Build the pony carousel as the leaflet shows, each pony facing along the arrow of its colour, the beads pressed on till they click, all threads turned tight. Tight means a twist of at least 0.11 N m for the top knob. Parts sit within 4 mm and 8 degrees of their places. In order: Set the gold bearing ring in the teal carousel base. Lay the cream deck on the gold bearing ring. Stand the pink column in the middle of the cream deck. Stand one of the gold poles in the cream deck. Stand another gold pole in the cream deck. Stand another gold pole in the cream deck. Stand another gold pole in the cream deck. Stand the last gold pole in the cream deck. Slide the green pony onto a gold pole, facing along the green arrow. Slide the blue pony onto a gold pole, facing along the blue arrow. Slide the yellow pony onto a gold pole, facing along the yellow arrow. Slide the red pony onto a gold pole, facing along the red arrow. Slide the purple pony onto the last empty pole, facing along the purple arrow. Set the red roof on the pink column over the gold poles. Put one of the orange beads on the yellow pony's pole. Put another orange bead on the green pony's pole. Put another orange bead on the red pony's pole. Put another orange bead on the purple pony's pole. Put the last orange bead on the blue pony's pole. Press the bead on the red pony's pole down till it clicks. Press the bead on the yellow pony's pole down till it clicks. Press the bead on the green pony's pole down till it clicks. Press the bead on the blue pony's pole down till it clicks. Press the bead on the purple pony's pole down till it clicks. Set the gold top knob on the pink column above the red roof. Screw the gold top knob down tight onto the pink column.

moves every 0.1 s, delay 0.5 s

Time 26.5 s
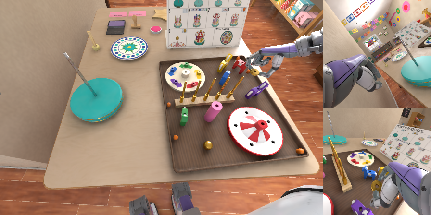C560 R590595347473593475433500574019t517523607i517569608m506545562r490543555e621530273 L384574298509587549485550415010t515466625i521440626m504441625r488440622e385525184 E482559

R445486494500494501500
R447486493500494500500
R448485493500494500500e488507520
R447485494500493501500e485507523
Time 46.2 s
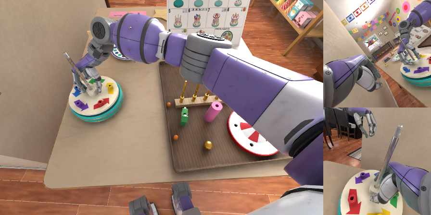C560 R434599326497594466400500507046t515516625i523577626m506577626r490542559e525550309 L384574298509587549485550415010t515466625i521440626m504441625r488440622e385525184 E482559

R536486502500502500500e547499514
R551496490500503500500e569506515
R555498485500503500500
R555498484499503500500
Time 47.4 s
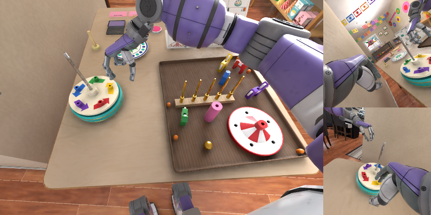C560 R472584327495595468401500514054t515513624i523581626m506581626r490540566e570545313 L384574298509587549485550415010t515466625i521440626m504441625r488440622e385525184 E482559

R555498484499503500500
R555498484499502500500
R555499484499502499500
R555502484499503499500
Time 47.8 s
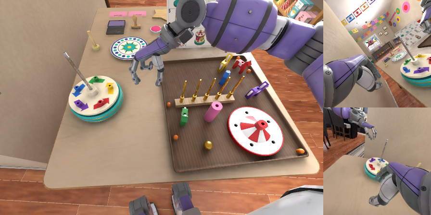C560 R495583321493594467402499518054t515513624i523581626m506581626r490540566e593543303 L384574298509587549485550415010t515466625i521440626m504441625r488440622e385525184 E482559

R554505485499503500500
R553508485499503500500
R549510486
R536513490499501499500
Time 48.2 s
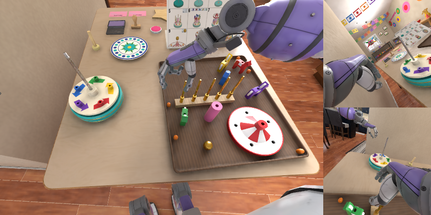C560 R518582314492594468402500522054t515513624i523581626m506581626r490540566e611536287 L384574298509587549485550415010t515466625i521440626m504441625r488440622e385525184 E482559

R521515495500501499500
R510512498
hold
hold
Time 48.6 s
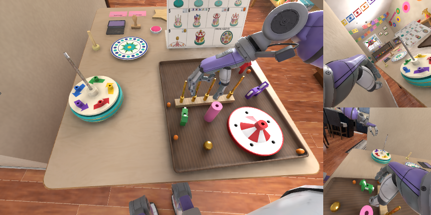C560 R540584309491594468404500527054t515513624i523581626m506581626r490540566e623525270 L384574298509587549485550415010t515466625i521440626m504441625r488440622e385525184 E482559

R500501500
hold
Rt500502500i500499500m500498500
R499504500t500506500i500495500m500494500
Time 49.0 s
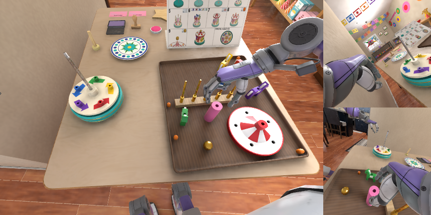C560 R549589307491594468404500527054t515513624i523581626m506581626r490540566e624523266 L384574298509587549485550415010t515466625i521440626m504441625r488440622e385525184 E482559

R499509500
R500513500t500505500i500495500m500494500
R500514500t500504500i500495500m500494500
R500511500t500504500i500494500m500494500
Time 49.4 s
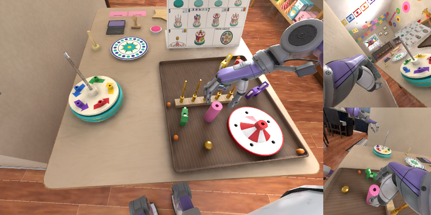C560 R549589307491594468404500527054t515513624i523581626m506581626r490540566e624523266 L384574298509587549485550415010t515466625i521440626m504441625r488440622e385525184 E482559

R500508500t500504500i500494500m500494500
Rt500504500i500494500m500494500
R500502500t500501500i500494500m500499500
Rt500499500i500494500m500500499
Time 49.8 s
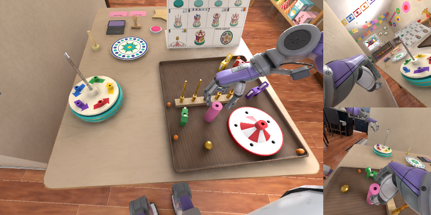C560 R548593307491594467404501527041t515519624i523576626m506574626r490540566e623524267 L384574298509587549485550415010t515466625i521440626m504441625r488440622e385525184 E482559

Rt501508498i500497499m500496498
Rt501517496i499495498m500491497r500500497
Rt502518496i499494498
R500498500i499492498r500500497
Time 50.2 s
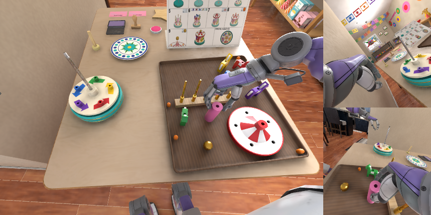C560 R548596307491594467404501527031t515522625i524569626m506567626r490540566e623525268 L384574298509587549485550415010t515466625i521440626m504441625r488440622e385525184 E482559

R500495500r500500497
R500493500t501517496m499492497
R500491500r500500497
R500490500m499491497r500501497
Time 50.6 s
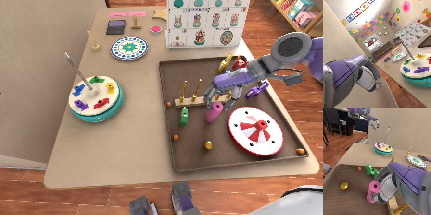C560 R548596307491594468404501527029t515523624i524567626m507566625r490540564e623525268 L384574298509587549485550415010t515466625i521440626m504441625r488440622e385525184 E482559

R500489500t501518496i499491498
R500492500r500501498
Rr500501498
Rt501521494i498490497m500490496
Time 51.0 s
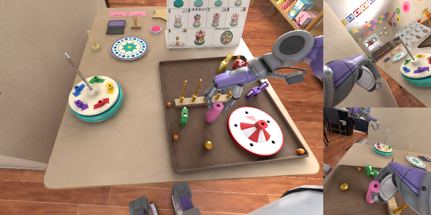C560 R548594306491594468404500527028t515523624i524567626m506566625r490540561e623524267 L384574298509587549485550415010t515466625i521440626m504441625r488440622e385525184 E482559

Rt502522494i498489497r500501499
Rm500489496r499501499
R493496501
R483490503
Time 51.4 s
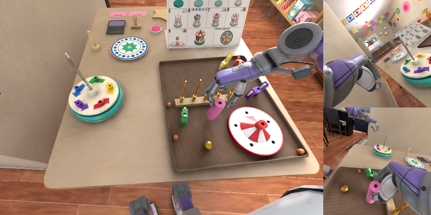C560 R548591307491594468404501527028t515523624i524567626m506565625r490541557e624523267 L384574298509587549485550415010t515466625i521440626m504441625r488440622e385525184 E482559

R471483506
R461478508500499500500
R455475508
R452474509500499501500e479516537
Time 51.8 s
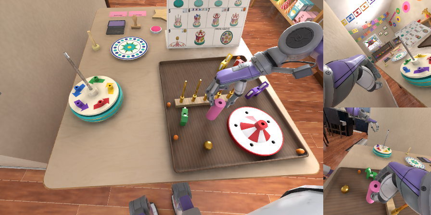C560 R547590307491594467404501528028t515523624i523567626m506565625r489543556e624524267 L384574298509587549485550415010t515466625i521440626m504441625r488440622e385525184 E482559

R452474509500499501500e474514539
R451473510e469512541
R452475509500499500500e465510540
R451474509e460506540
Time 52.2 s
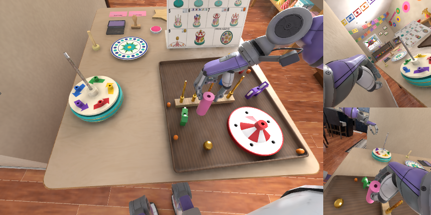C560 R533582309492594467404501526028t515523624i523567626m506565625r489543556e619530277 L384574298509587549485550415010t515466625i521440626m504441625r488440622e385525184 E482559

R452475509501498500500e458502537
R452475509e457497534
R451475509
R452475509500499501500
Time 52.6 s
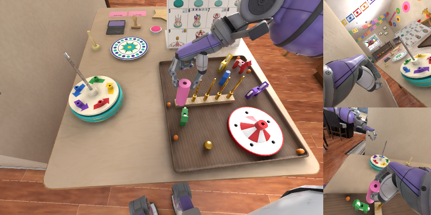C560 R512571313492594467403501525028t515523624i523567626m506565625r489543556e606536293 L384574298509587549485550415010t515466625i521440626m504441625r488440622e385525184 E482559

R452475509
R452474509501499500500t501522494
R450474509501499500500
R451474509e450481512
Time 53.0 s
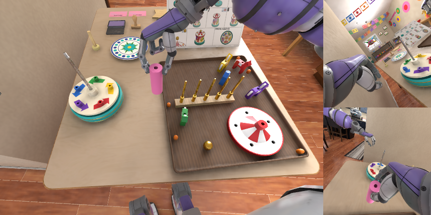C560 R492561316493594467403501523028t515523624i523567626m506565625r489543556e588535308 L384574298509587549485550415010t515466625i521440626m504441625r488440622e385525184 E482559

R452475509500499501500e450479508
R453475509
R451475509501498500500
R452475509
